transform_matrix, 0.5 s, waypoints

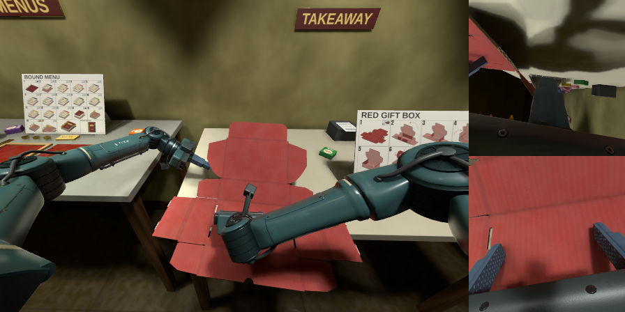R 438 103 18, 73 19 -65, 25 -97 0, 110. L 570 267 72, 19 -83 -52, 98 17 9, 0. Base. Head 17 34. Camera 113 26 454, 80 24 -56, 29 -96 0
right matrix: 0.634 0.248 0.733 0.438 0.162 -0.969 0.187 0.103 0.757 0.000 -0.654 0.018; gripper: 0.110
left matrix: -0.015 0.982 0.191 0.570 0.531 0.169 -0.831 0.267 -0.847 0.089 -0.523 0.072; gripper: 0.000
base: 0.000 0.000 0.000
head: 0.293 0.591

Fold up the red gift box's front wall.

right matrix: 0.808 0.202 0.554 0.398 0.188 -0.979 0.084 0.068 0.559 0.036 -0.829 0.035; gripper: 0.090
left matrix: -0.108 0.987 0.122 0.503 0.718 0.162 -0.677 0.308 -0.688 0.014 -0.725 0.077
